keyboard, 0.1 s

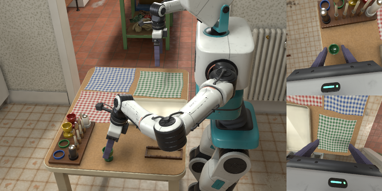R 43 848 1542, 0 100 0, 14 0 99, 128. L -189 963 991, -34 94 4, 13 0 99, 61. Base. Camera 1017, -3 58 82, 100 5 0

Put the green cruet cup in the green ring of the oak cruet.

L> f1
